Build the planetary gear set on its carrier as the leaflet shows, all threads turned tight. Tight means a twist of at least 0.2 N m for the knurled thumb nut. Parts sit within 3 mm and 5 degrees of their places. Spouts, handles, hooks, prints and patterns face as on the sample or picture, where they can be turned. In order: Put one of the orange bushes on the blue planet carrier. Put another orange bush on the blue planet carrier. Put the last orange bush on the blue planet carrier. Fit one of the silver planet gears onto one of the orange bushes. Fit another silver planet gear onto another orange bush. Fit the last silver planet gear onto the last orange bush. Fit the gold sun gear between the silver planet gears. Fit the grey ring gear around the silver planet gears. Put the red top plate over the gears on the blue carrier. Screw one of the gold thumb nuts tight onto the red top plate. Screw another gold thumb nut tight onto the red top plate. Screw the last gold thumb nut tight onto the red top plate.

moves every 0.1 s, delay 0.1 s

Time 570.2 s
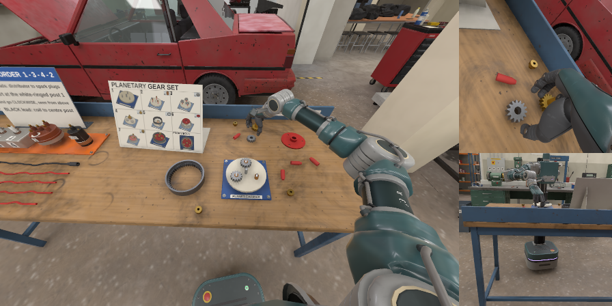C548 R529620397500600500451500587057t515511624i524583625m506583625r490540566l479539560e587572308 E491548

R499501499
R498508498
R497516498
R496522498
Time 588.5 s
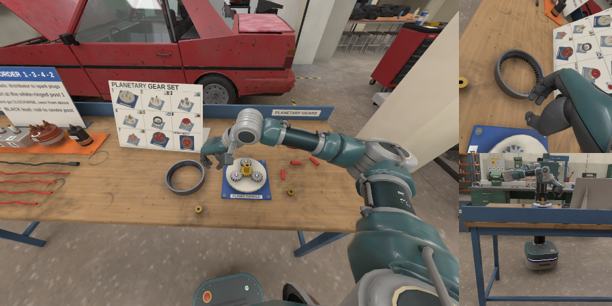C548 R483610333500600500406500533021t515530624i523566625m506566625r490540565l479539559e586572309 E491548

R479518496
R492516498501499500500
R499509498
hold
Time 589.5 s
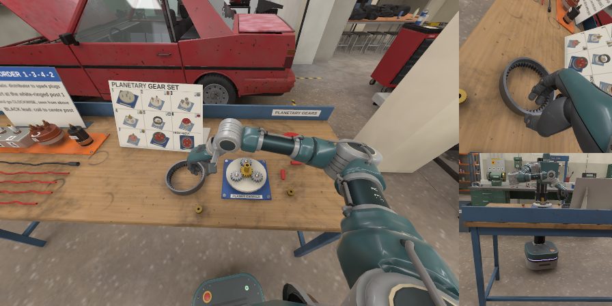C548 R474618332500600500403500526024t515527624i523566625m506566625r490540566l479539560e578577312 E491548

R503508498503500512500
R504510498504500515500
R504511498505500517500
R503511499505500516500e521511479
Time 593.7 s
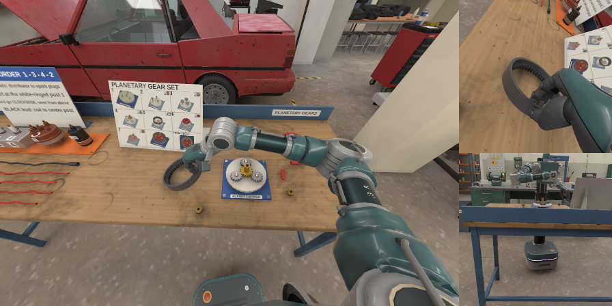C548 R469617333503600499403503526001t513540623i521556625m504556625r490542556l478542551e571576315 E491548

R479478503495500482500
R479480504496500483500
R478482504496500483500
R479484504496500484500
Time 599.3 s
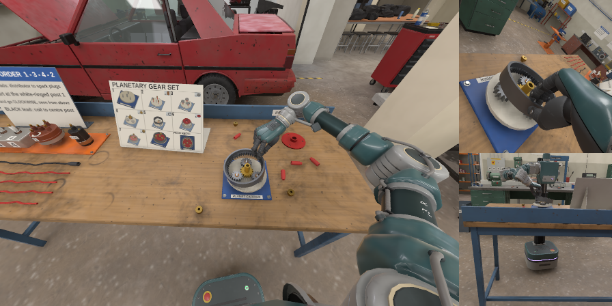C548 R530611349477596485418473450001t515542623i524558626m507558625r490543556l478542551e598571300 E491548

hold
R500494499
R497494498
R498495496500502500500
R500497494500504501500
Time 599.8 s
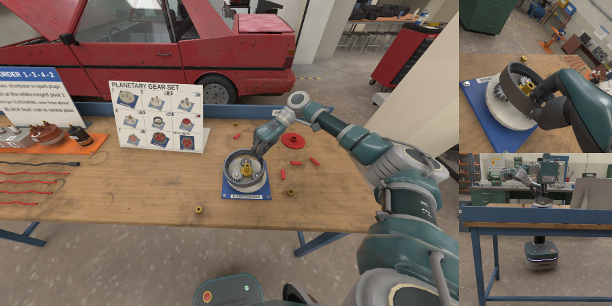C548 R529611349477596485418473450001t515542623i524557626m506558625r490543556l478542551e597571300 E491548

R502498493500506501500
R502498492500506501500
R501498491500506501500
R501499492499506501500
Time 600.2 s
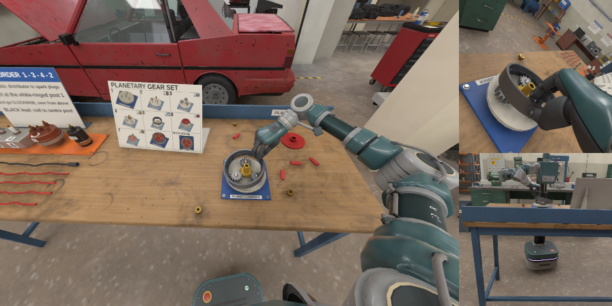C548 R530612346475596488415472456001t515541623i524556626m506557625r490543556l478542551e601571296 E491548

R501499493499506501500
R501499494500505501500
R501498496500503501500
hold
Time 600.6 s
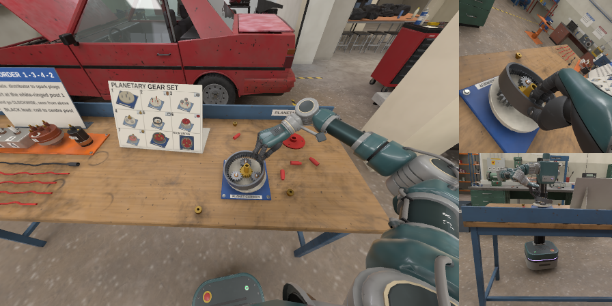C548 R530612344474596489412472463001t515541623i524556626m506557625r490543556l478542551e605570292 E491548

R502497500
R503497501
R504497501
R504497501
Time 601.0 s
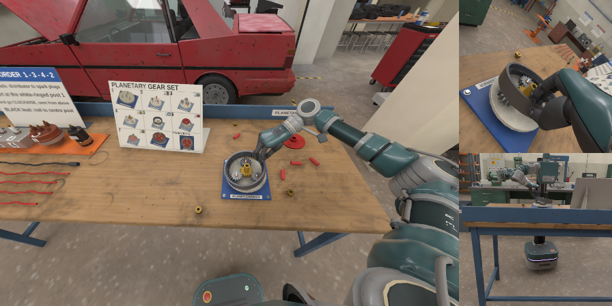C548 R531612344474596490411472464001t515541623i524556626m506557625r490543556l478542551e605570291 E491548

hold
hold
R501499500501500502500
R501500500501500503500
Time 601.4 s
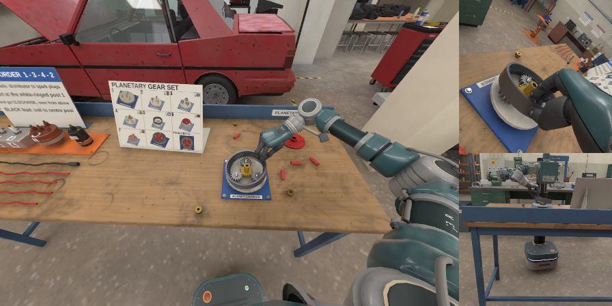C548 R532612345474596490411472464001t515541623i524556626m506557625r490543556l478542551e605570291 E491548

R503502500500500504500
R503503501498500505500
R503504501498500505500
R503504501498500505500
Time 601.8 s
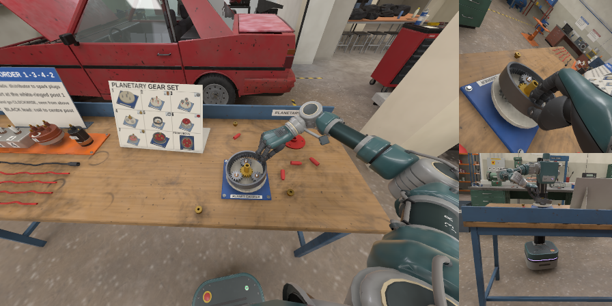C548 R533614345469594489413467464001t515541623i524556626m506557625r490543556l478542551e605572291 E491548

R503503500498500505500
R503502501498500504500
R502501500
hold
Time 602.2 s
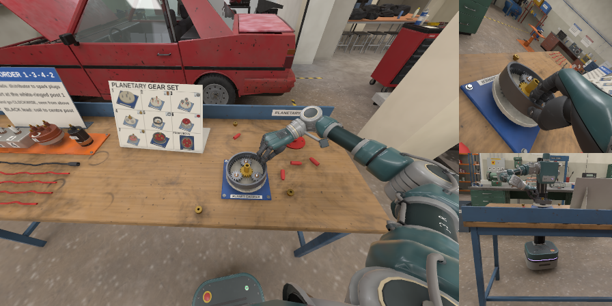C548 R534617346463592486415461465001t515541623i524556626m506557625r490543556l478542551e605574291 E491548

R501497500500500501500
hold
hold
R501500500499501502500
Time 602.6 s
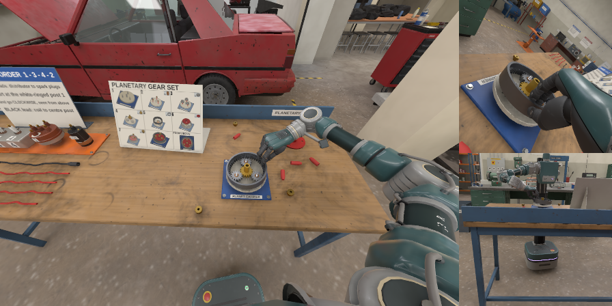C548 R534617346463592485415460465001t515541623i524556626m506557625r490543556l478542551e605574291 E491548

R502503500498501504500
R502505500498500506500e498503501
R502505500498500506500
R502504500498500505500
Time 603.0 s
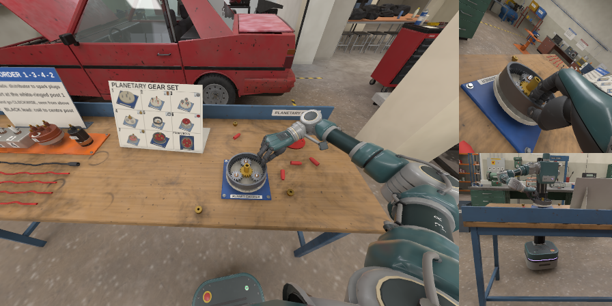C548 R534619346460590484417457466001t515541623i524556626m506557625r490543556l478542551e604575291 E491548

R501506500498500504500t505522490i496482491m499482489
Rt502508498i499494498m499494497
Rt501499500i501501500m501500500
Rt502499500m502501500
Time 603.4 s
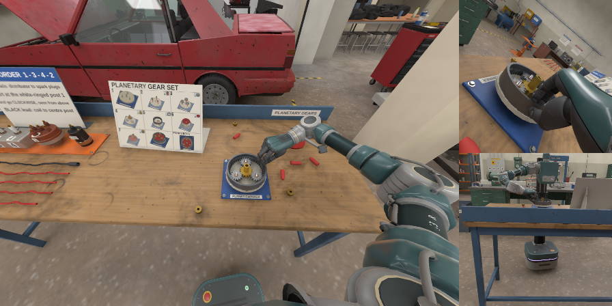C548 R534621346454587481420451467001t513541623i520557625m504558625r490543556l478542551e603577292 E491548

Rt501498500i501501500m501501499
Rt501498500i501501500m501501499
Rt500494500i500505499m501504499r500499501l500499501
Rt500490501i500507499m500507499r500500503l500500503
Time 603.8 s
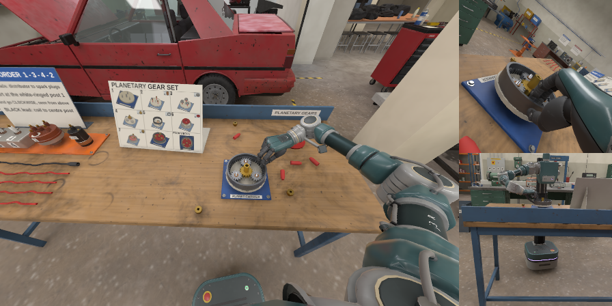C548 R534621346454587481420450467008t515538623i524560626m506561626r490543556l478542551e603577292 E491548

Rt500492501i500505500m500505500r500499504l500499504
Rm500501500l501498506
Rr500497504l501498504
Rr500498504l501500502
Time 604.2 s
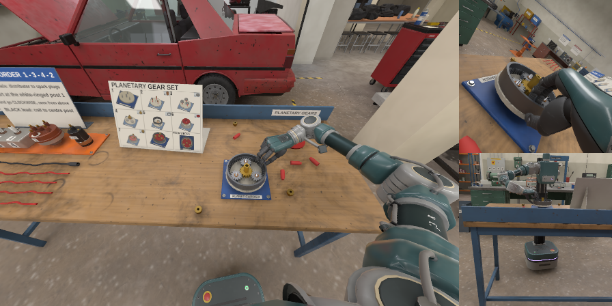C548 R534621346454587481420450467022t515529624i524566626m507566625r490542561l478540557e603577292 E491548

R499498498r500499505l500500502
R501490499r500500502
R502482500501500499500r500500502
R502479500502500495500l501499501
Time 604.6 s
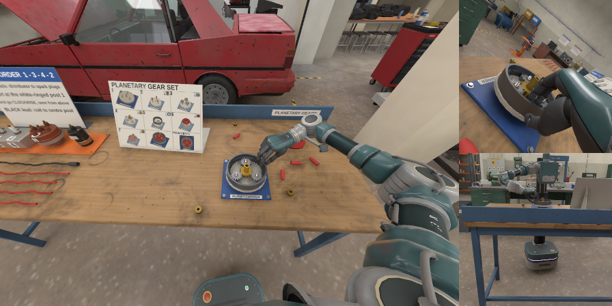C548 R535619346454587482420450467022t515529624i524566626m507565625r490540565l478540559e603576292 E491548

R500480498503500491500
R498480498505500487500
R497481498506500486500
R497485498504501489500
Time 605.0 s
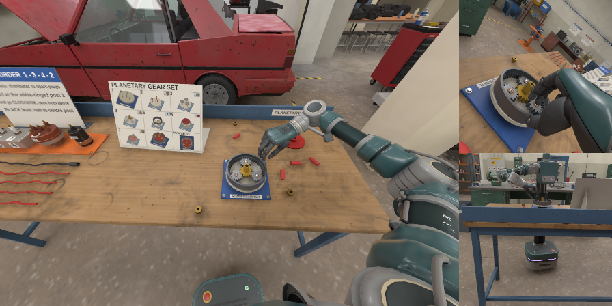C548 R535612346465592486414462465022t515529624i524566626m507565625r490540566l479539560e605571291 E491548

R499491499503501493500t500496500i500502499m500503500
R505496504502503495500t500491500i500508499m500509500
R512500511501507497500t500488500i500512500m500512500
R520502520500512497500e502495499
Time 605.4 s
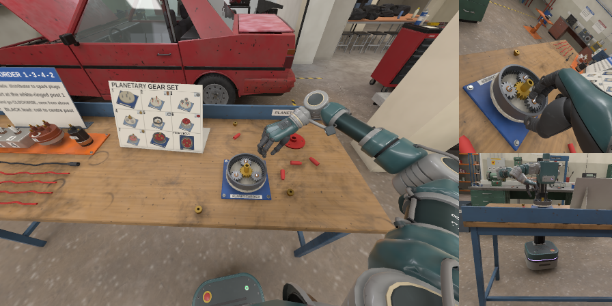C548 R537608348477597492409475467034t515523624i524571625m507572625r490540566l479539560e606568292 E491548

R526503526501516496500i500504500
R530503530501518495500i500501500
R531503531501518495500
R529503530501518495500
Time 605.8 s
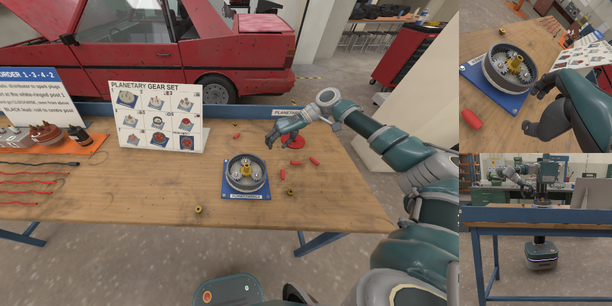C548 R549609360481598497402481489047t515516624i524578625m507578625r490540566l479539560e607566291 E491548

R527502529500519495500
R527502528500519495500
R527502529500519495500
R527502529500519496500e494495509
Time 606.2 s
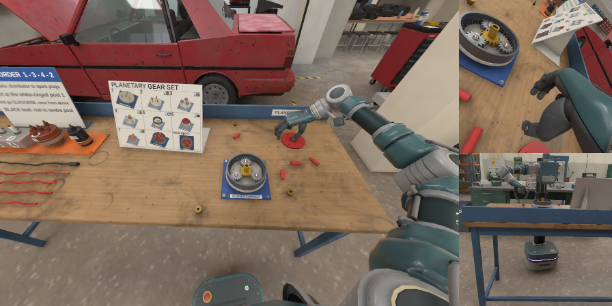C548 R561611374488599501402488516047t515516624i524578625m507578625r490540566l479539560e606566292 E491548

R527502529499519496500
R528502529499519495500
R527504528498518494500
R523506525498517495500
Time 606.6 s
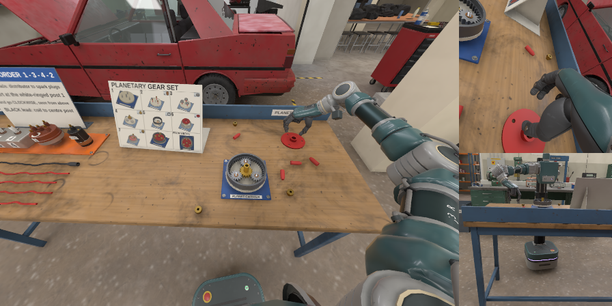C548 R574612387495600502410495543047t515516624i524578625m507578625r490540566l479539560e602564296 E491548

R518509520498514496500
R511514512500508497500
R504516504
R501511500
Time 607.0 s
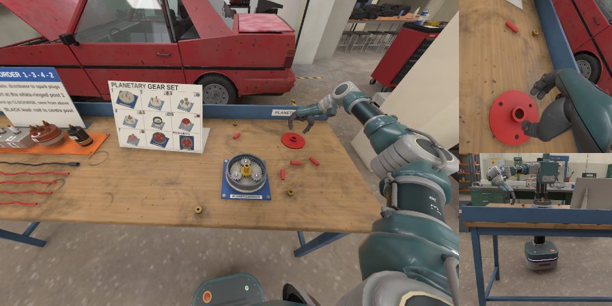C548 R581616394499600500418500557047t515516624i524578625m507578625r490540566l479539560e597564301 E491548

R500503499500500500500
R498500498
hold
hold
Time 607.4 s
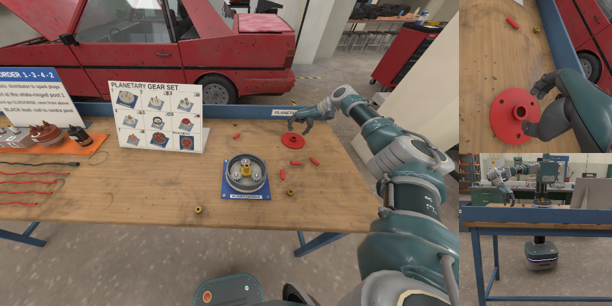C548 R581619395500600500418500557047t515516624i524578625m507578625r490540566l479539560e596566302 E491548

hold
hold
hold
R499498498
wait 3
R499507498
R499516499
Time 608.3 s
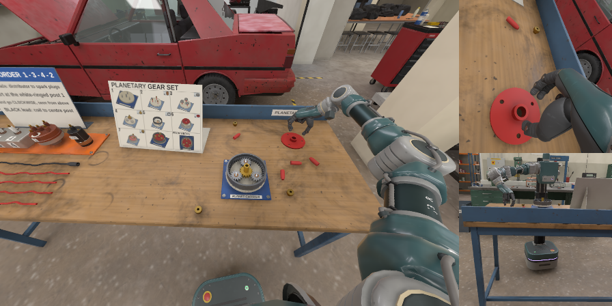C548 R581619395500600500418500557047t515516624i524578625m507578625r490540566l479539560e596566302 E491548

R499521499
R498521499t500503500i500497500m500498500
R499518498t500505500i500495500m500495500
R499515498t500505500i500495500
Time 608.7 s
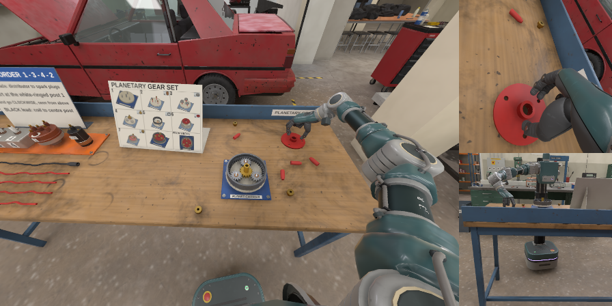C548 R581626395500600500418500557047t515516624i524578625m507578625r490540566l479539560e594569303 E491548

R499508499t500504500i500495500m500496500
Rt500504500i500495500m500496500
Ri500495500m500496500
Rt500503500i500495500m500496500
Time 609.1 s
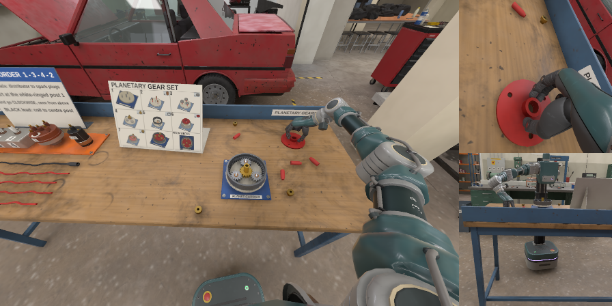C548 R581632395500600500418500557035t515522624i524571625m507572625r490540566l479539560e593571303 E491548

Rt500504500i500500499m500496500
Rt500499500i500499500m499500500
Rt501508498i499494499m500497499r500501499l500500499
Rt501516496i499489498m500492497r500500497l501500497
Rt501516496m500492497
Rt501516496m499492497r500500497l501500497
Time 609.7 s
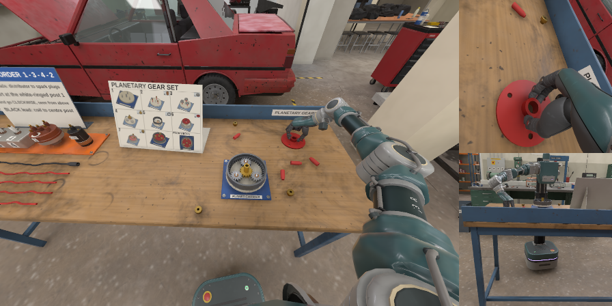C548 R581632395500600500418500557027t515525624i524568626m507568625r490540564l479539558e593571303 E491548

R499497497r500500497l501500497
R499488497r500500497
R498477497m500493498r500500497l500500498e504488499
R490467493501499500500t502519495i498489497m500492498r500501497l500500498
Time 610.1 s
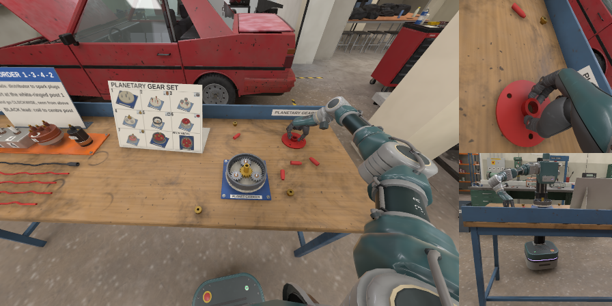C548 R581630394500600500418500557027t515525624i524567626m506567625r490540561l479539555e594571302 E491548

R480462485500498500500t502521494i498488497m500491497l500501498
R469468475500496500500t503523493i498487496m500490496r500501498l500501498
R461476468500494500500r500501498
R457483465l500501499
